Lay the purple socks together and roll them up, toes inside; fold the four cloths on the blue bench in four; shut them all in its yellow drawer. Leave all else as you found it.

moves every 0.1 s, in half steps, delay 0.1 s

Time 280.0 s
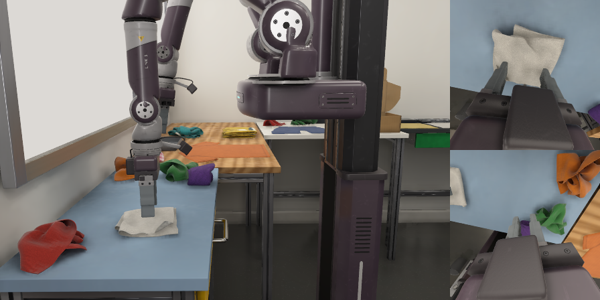C511 R450540535487599494459500591022e488420542 L455578461500600500491500600070e464451459

L496526502
hold
L502502500
hold
hold
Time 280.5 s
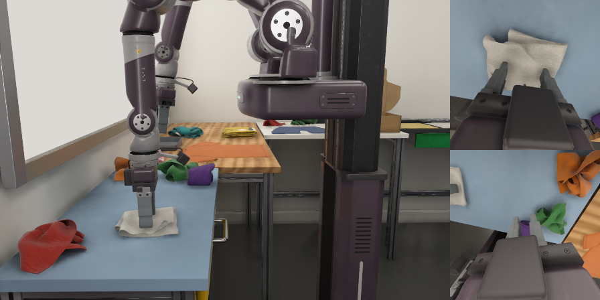C511 R451540535487599494459500591022e488421542 L454581461500600500491500600070e464455460

L500498500
hold
hold
L502500500
hold
L502502500
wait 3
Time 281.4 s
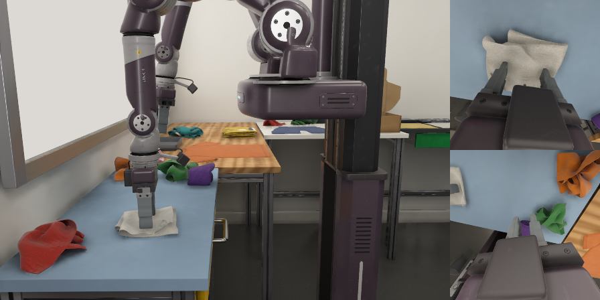C511 R451540535487599494459500591022e488421542 L454582461500600500491500600070e464456460

hold
L504500496
L506500490
L510498484
L512498478
L512500478
L510500484
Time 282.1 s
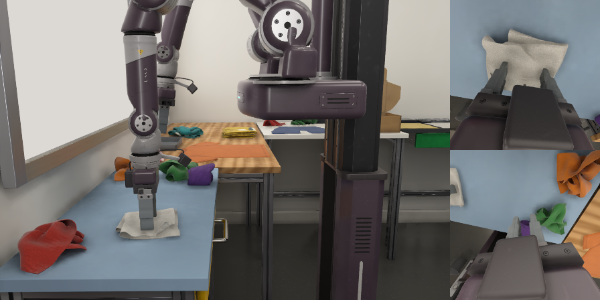C511 R451540535487599494459500591022e488421542 L455582457500600500491500600070e466456456

L506500490
L506500496
hold
hold
hold
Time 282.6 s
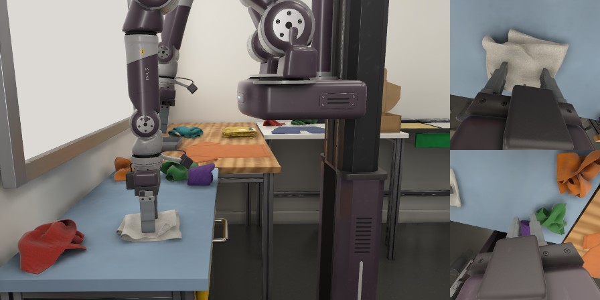C511 R451540535487599494459500591022e488421542 L456582455500600500491500600070e467456455

L508500486
L514500470500502500500
L519498458500504500500
L523498450500504500500
L525500446500504500500
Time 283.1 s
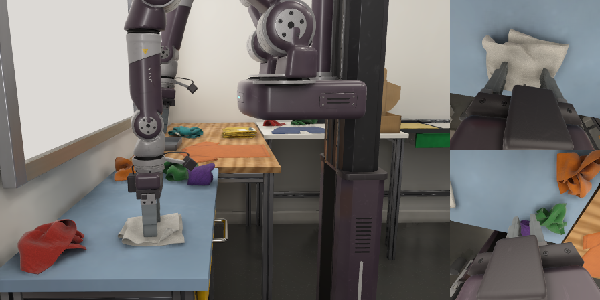C511 R451540535487599494459500591022e488421542 L460582447500600500493500600070e470456447

L525500448500504500500
L525500448500504500500
L525500446500506500500
Re502500500 L527500446500506500500e489498444
Re504502500 L527498448500504500500e479496440
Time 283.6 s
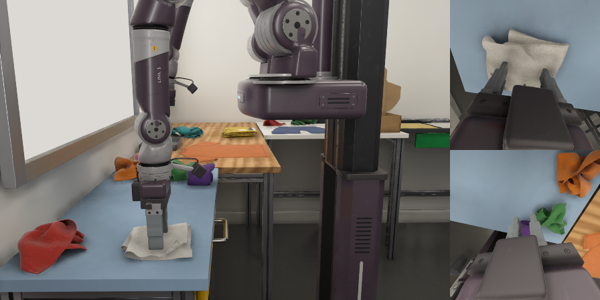C511 R451540535487599494459500591022e488421542 L466582431500600500498500600070e474455434

Re504502500 L527500448500504500500e487498440
L523500450500504500500e505500448
L519498460e511500462
L514498472498502500500e510500476
L506498486498502500500e506500490
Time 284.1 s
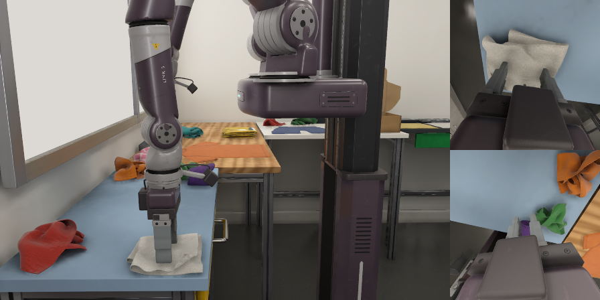C511 R451540535487599494459500591022e488421542 L471582419500600500501500600070e475455421

Le500500500
hold
hold
hold
hold
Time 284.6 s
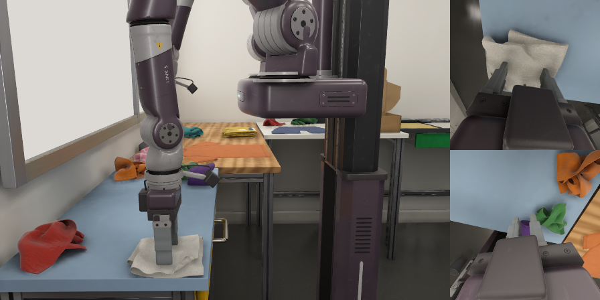C511 R451540535487599494459500591022e488421542 L471582419500600500502500600070e475455421

hold
Le508502504
hold
Re494498500 L500488502500500500494e516492508
L496468502
L482452504500500500496
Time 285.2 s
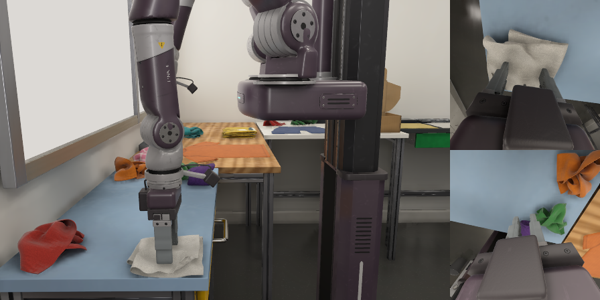C511 R451540535487599494459500591022e489421542 L471581419500600500501500600064e477454422

L464444509500500502500
L450442511
L440446513500500502500
L436450513500500504500
L436450513
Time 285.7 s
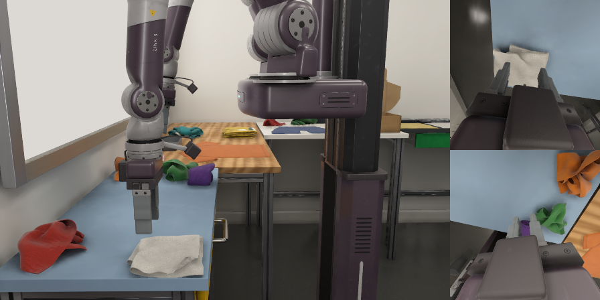C511 R451540535487599494459500591022e488421542 L459566421498600500501500600060e478441430

L436450515502500504500
L438452515502500504500
L446458513
L458468511500500502500
L476480506
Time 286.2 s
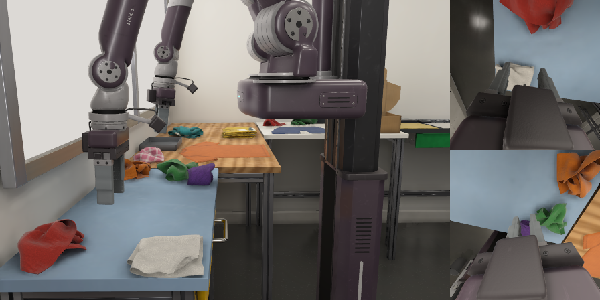C511 R451540535487599494459500591022e488421542 L442553425496600500501500600060e477435435

L490490502
hold
hold
L490506488500500502494
L476512476500498502500
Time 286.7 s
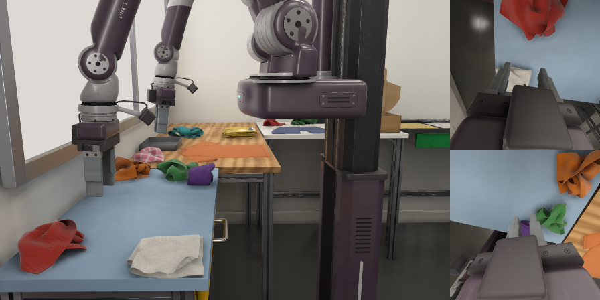C511 R451540535487599494459500591022e488421542 L440552425495600500501500600058e476435434

L463518465500496500494
L455524457500496500500
L453528455500496502494
L455530457500494502500
L457536461500494502494
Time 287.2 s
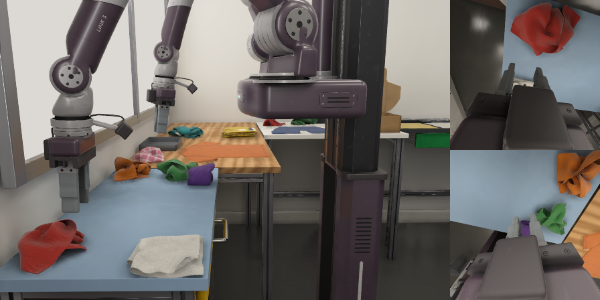C511 R450540535487599494459500591022e488421542 L428559414495600501498499600042e469447428

L462542469502494502500
L472536478504496502494
L482526486504496502500
L490512494500498502497
hold
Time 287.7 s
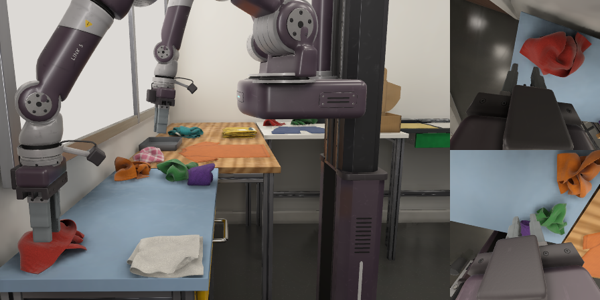C511 R450540535487599494459500591022e488421542 L420568408495600504493496600027e465458423

hold
L502498502500500502500
hold
hold
L498506500500492500500
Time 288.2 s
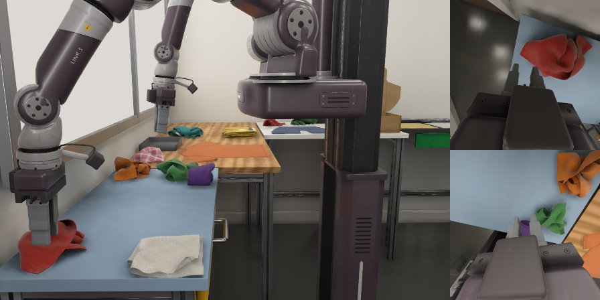C511 R451540535487599494459500591022e488421542 L420568408494600503494496600027e465458423

L494516500500484500500
L488524500500476502500
L486532500498470502500
L488538500498474502500
L492540500500480502500
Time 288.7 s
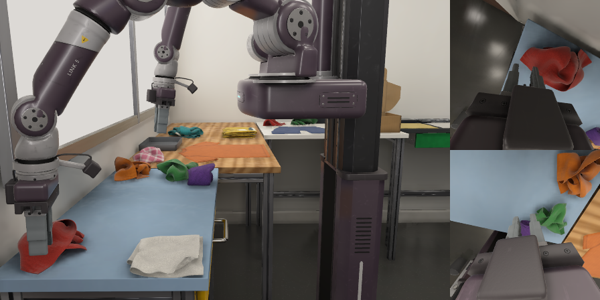C511 R451540535487599494459500591022e488421542 L417575407493600502474497597027e463466424

L496532500500488502500
L500522500
L502510500
hold
hold
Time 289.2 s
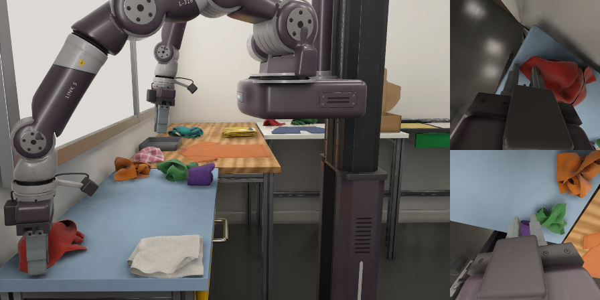C511 R451540535487599494459500591022e488421542 L416582407492600501467496594027e462472423

L502498502
hold
hold
L502498504
hold
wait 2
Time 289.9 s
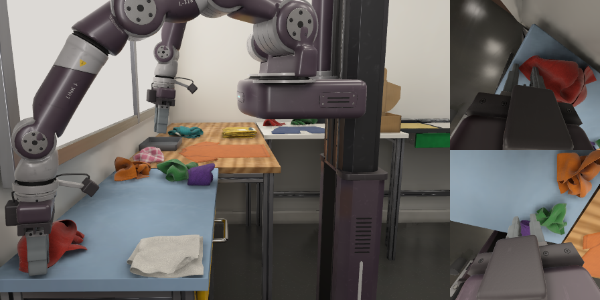C511 R451540535487599494459500591022e488421542 L416582408492600501467496594027e462472424

L502498500
L502502498
L500504498
L500504500
hold
hold
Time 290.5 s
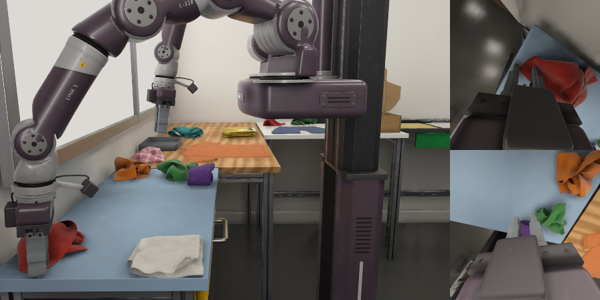C511 R451540535487599494459500591022e488421542 L416582407492600501467496594027e462473423

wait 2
L502502502500500500494
L500502504
L500502506
L500502506498500500494
L500502506
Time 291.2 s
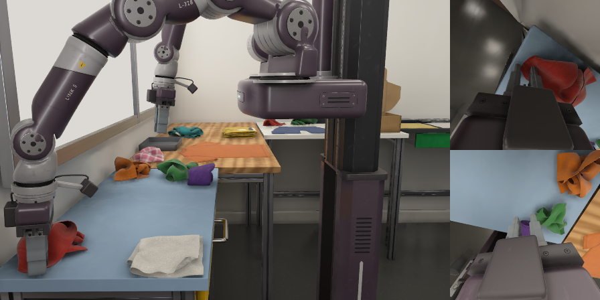C511 R451540535487599494459500591022e488421542 L415582408492600501467496594015e462473424

L500502506500500500495
hold
L502502504500500500497
hold
L502502502500500502497
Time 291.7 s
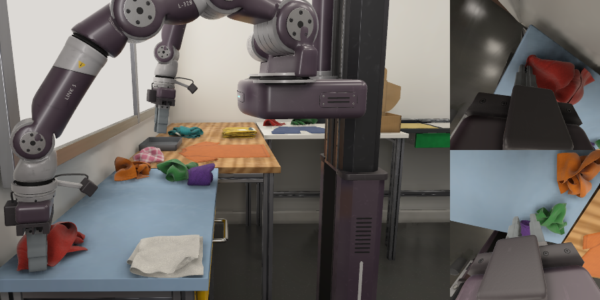C511 R451540535487599494459500591022e488421542 L415582408493600501468497595003e462473424

hold
L502502502500500500500
L502502502500500500504
hold
hold
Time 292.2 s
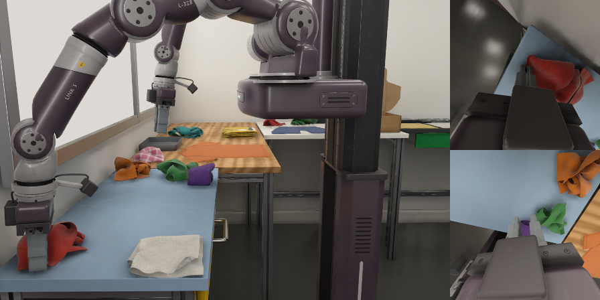C511 R451540535487599494459500591022e488421542 L415582408492600501468496595002e462472424

hold
hold
L504488504498502502500
L508476508496504502500
L508462510494508502500
L508454512494508504500
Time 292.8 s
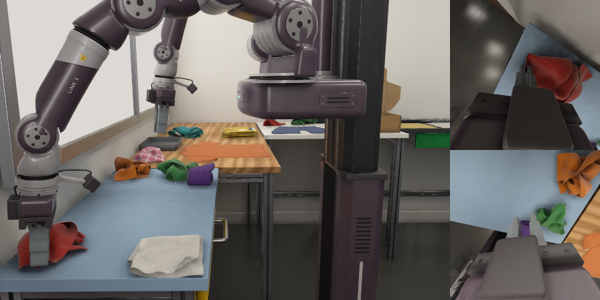C511 R450540535487599494459500591022e488421542 L416578409490600499471498596002e463467426

L508462510496506504500
L506474506498504502500
L504486502
hold
hold
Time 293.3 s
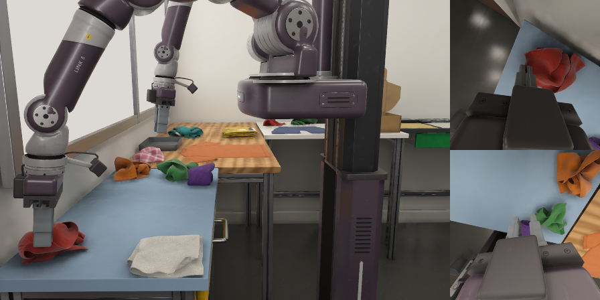C511 R451540535487599494459500591022e488421542 L417572411488599497474500597002e464460427

hold
R506500504498508504510 L504482508498504502500
R510500506498518510500 L506466514498510502500
R514500508498524514500 L508450520500512502500
R514502510496528516500 L508442524500514504500
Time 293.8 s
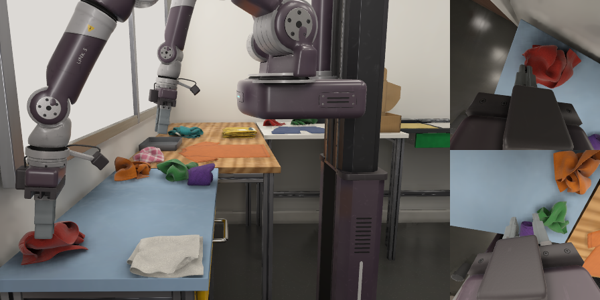C511 R452541536481598495470499595032e491420542 L418566413486599497479500598002e466454429

R514502512496530518500 L510440526500516504500
R516502512496530518500 L512440526500516502500
R514502510496530516500 L510440528498516502500
R512502508498528516500 L512442530498516504500
R510500506498510516500e524506500 L512450530498516504500
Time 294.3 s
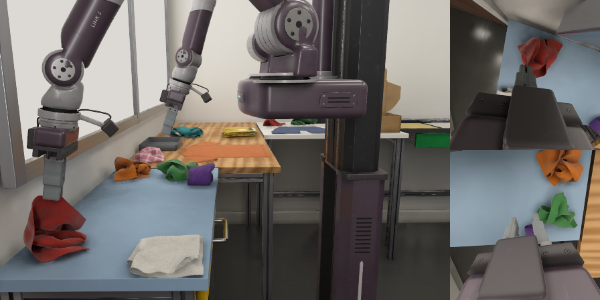C511 R455541539464593500498500600032e505425543 L420550420482598498494501600002e472439434

R508498502496492514500e516504506 L514458530498516504500
R506498496494480514500e508504510 L514458532498518504500
R508498494494474516500 L517454538496518504500
R508496492494470516500 L519452540496520504500
R508496492494470518500 L521452540496520504500
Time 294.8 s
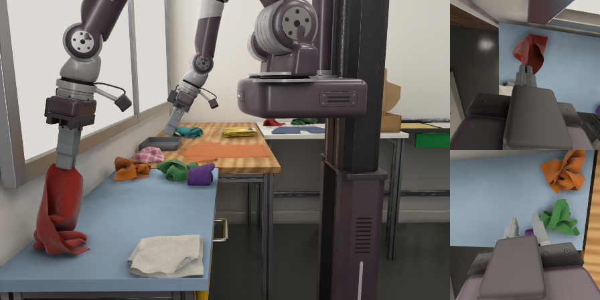C511 R456541538453588490483502599032e507425545 L424539428478597498509504600002e478430438

R508496490494470518500 L519450540496520504500
R508496490496470518500 L519450540496520504500
R506496492496470518500 L519450540496520504500
R506496492494468516500 L521450540496522504500
R504496492492468512500 L521450542496522504500
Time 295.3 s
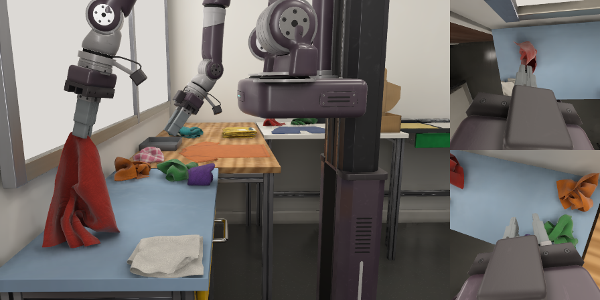C511 R458540535445578470452500588032e504428551 L429525440472596498529510595002e490417447

R504496490490468508500 L519452542496520504500
R504496490490466506500 L519454542496520504500
R502496490490466506500 L523458546496522502500
R502496492490466506500 L525462548496522500500
R504498492490466506500 L525466550496522498500
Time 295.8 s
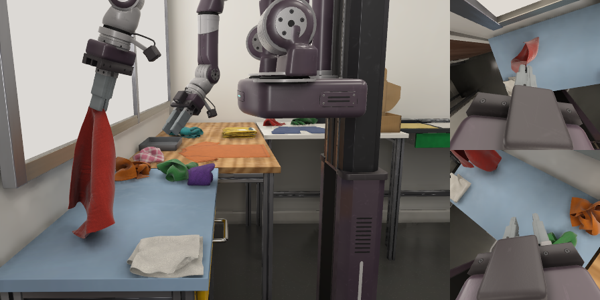C511 R458540533453571447427503568032e497431560 L435513452469595500547516587002e502410452

R504498490492466506500 L527470552494522496500
R502496490492466504500 L527472552494522496500
R502496490490466504500 L529470552496522498500
R504498492490468506500 L529470554496522498500
R504496492492468506500 L529470554494522496500
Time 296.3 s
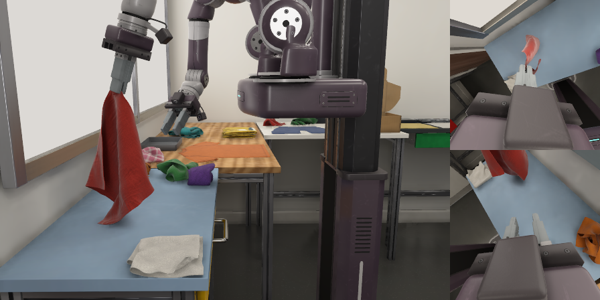C511 R459540531470564429409504542032e490435566 L442505466470596500564519575002e511406456

R504496490492466506500 L529470554494522496500
R502498490490466506500 L527470552496522496500
R502498490490466506500 L527472552496522496500
R502496492492470504500 L525474546496520498500
R504496494494478502500 L521480536496516498500
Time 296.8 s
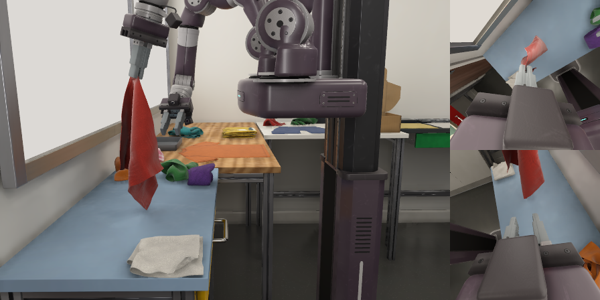C511 R459539528491557418401501511032e483440568 L449498480473596500577522559002e518403458

R504498496496486502500 L514488522498510498500
hold
hold
R502498498 L502498498
hold
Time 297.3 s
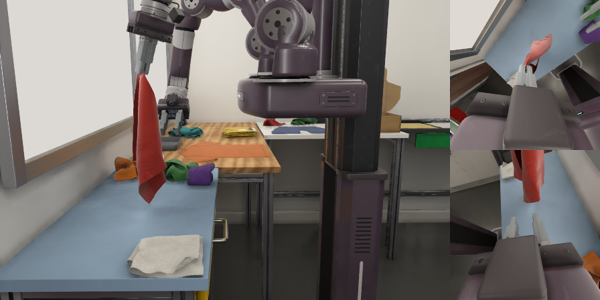C511 R459539528496556417400500505032e481442568 L451497483473596500580522556002e518403458

hold
hold
R502498496
R502498494
L504498496
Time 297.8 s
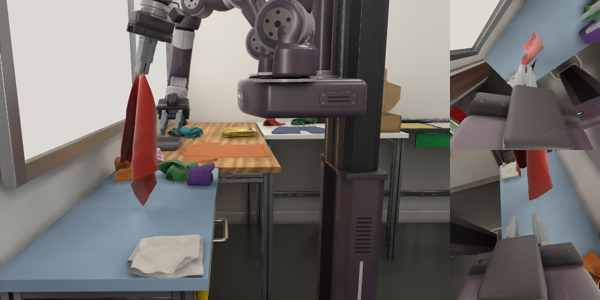C511 R459539527496556417400500505032e481441568 L451496483473596500580522556002e518403458

Re478492508 Le488484506
Le486484506
L500500500
hold
hold
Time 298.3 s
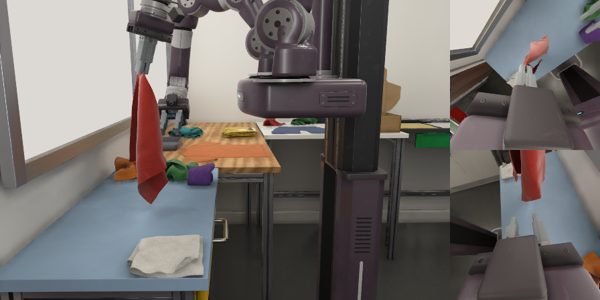C511 R459539527496556417400500505032e479441569 L451497483474596500580522556002e518402458

hold
hold
hold
hold
hold
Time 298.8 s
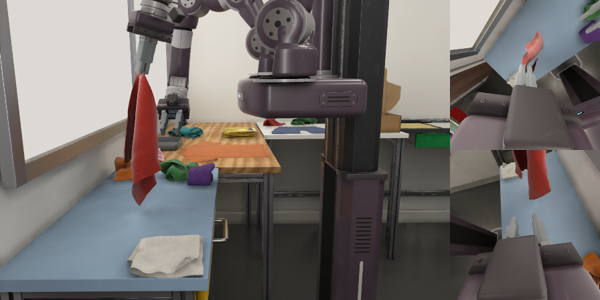C511 R459539527496556417400500505032e479441569 L451497483474596500580522556002e518402458

hold
hold
hold
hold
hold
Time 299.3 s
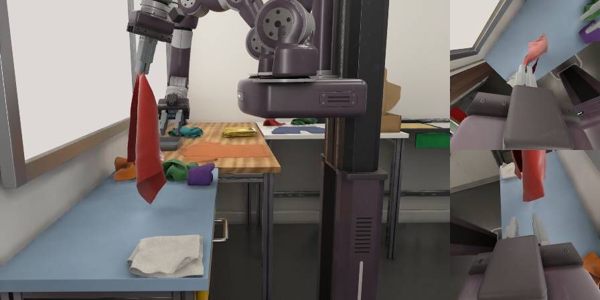C511 R459539527496556417400500505032e479441569 L451497483473596500580522556002e518402458

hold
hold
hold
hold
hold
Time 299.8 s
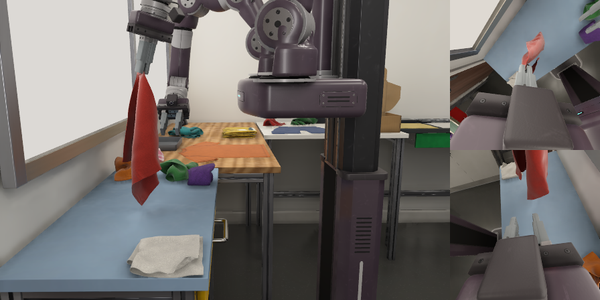C511 R459539527496556417400500505032e479441569 L451497483473596500580522556002e518402458

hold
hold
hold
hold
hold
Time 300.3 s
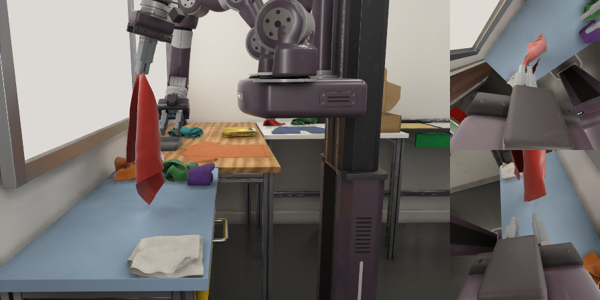C511 R459539527496556417400500505032e479441569 L451497483473596500580522556002e518402458

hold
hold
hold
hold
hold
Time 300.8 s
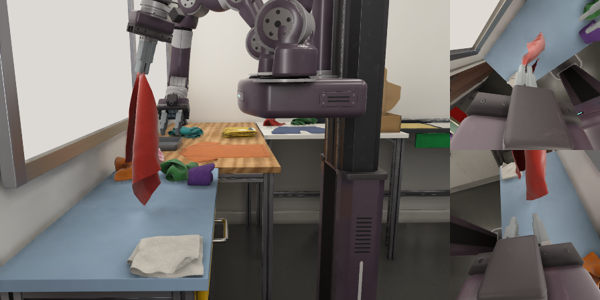C511 R459539527496556417400500505032e479441569 L451497483473596500580522556002e518402458

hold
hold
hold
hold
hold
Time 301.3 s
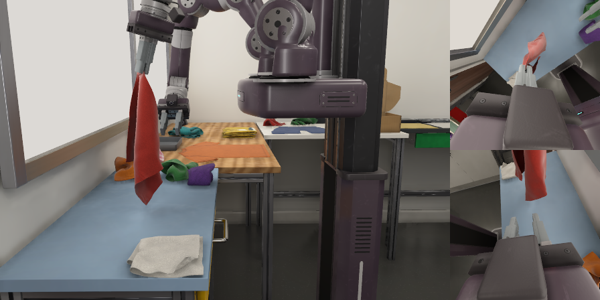C511 R459539527496556417400500505032e479441569 L451497483473596500580522556002e518402458

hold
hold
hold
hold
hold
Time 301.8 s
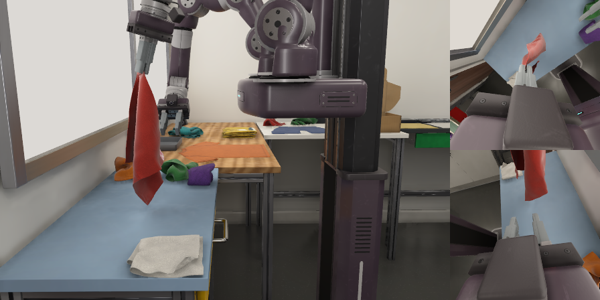C511 R459539527496556417400500505032e479441569 L451497483473596500580522556002e518402458

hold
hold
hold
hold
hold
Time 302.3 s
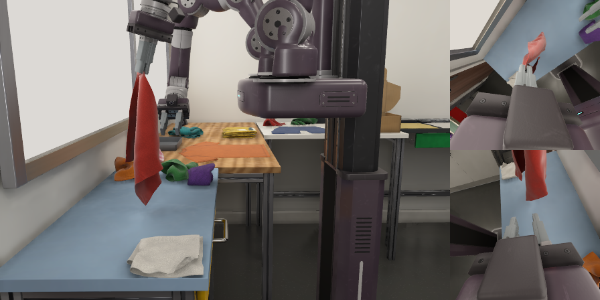C511 R459539527496556417400500505032e479441569 L451497483473596500580522556002e518402458

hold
R490500494498492500504
R478502488494484500500
R466504485492478500500
R460504481490474500500
